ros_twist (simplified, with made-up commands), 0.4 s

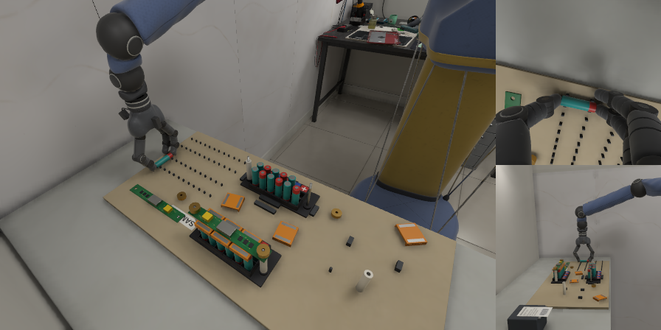R 761 -854 34, -2 1 -100, -100 -4 2, 57, tips 0 -41 176, 15 37 177, -15 41 178. Base. Camera 1147 -312 529, -64 -37 -67, -46 88 -5

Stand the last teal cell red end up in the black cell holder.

twist: {linear: {x: -0.009, y: 0.014, z: 0.028}, angular: {x: 0.00, y: 0.00, z: 0.00}}
gripper: {position: 0.039}
thumb: {thumb_x: 0.000, thumb_y: 0.005, thumb_z: 0.002}
index: {index_x: 0.000, index_y: -0.006, index_z: 0.000}
middle: {middle_x: 0.000, middle_y: -0.009, middle_z: 0.000}
cmd_vel: {linear: {x: 0.000, y: 0.000}, angular: {z: 0.000}}
